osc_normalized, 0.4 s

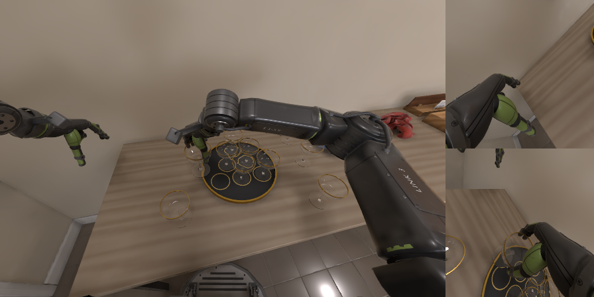R 439 85 190, 0 0 -100, 77 64 0, 76, tips 15 4 125, 24 95 125, 6 94 125, -10 41 57, -22 41 52. L 442 421 201, 1 1 -100, -100 0 -1, 96, tips 15 12 123, 24 -105 124, 7 -106 125, -10 -40 66, -21 -40 59. Base. Head 0 45. Camera 103 3 544, 70 0 -71, 0 -100 0

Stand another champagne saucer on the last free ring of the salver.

[0.002, -0.331, -0.310, -0.002, -0.007, 0.036, -0.28, 0.000, 0.000, 0.000, 0.000, 0.000, 0.000, 0.000, 0.000, 0.000, -0.005, 0.016, -0.014, 0.000, 0.000, 0.000, 0.000, 0.000, 0.000, 0.000, 0.000, 0.000, -1.00, 0.000, 0.000, 0.000, 0.000, 0.000, 0.000, 0.000, 0.000, 0.000, 0.000, 0.000, 0.000, 0.000, 0.000, 0.000, 0.000, 0.000, 0.000, 0.000, 0.000]
